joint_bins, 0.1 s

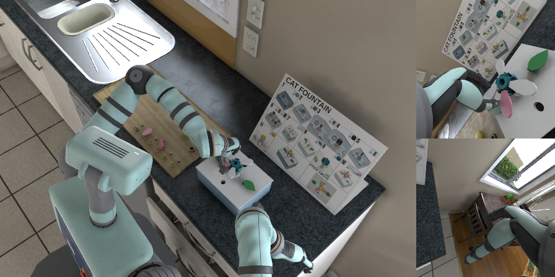R joints 153 105 -104 129 -145 143 -143, 365 -364 284, 0 0 -100, 64 -77 0, 81, tips 13 -10 103, 18 89 104, 3 90 105. L joints 124 44 -93 108 109 -102 123, 500 43 152, 0 19 -98, -100 -7 -2, 26, tips 13 -20 104, 20 -58 105, 6 -59 105. Torso joints 214. Base. Camera 5 -535 1269, 35 48 -80, 81 -58 0

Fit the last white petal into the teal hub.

128 128 128 128 128 128 128 255 128 128 128 128 128 128 128 128 128 126 134 133 131 125 135 127 86 128 128 128 128 127 128 128 128 128 128 128 128 128
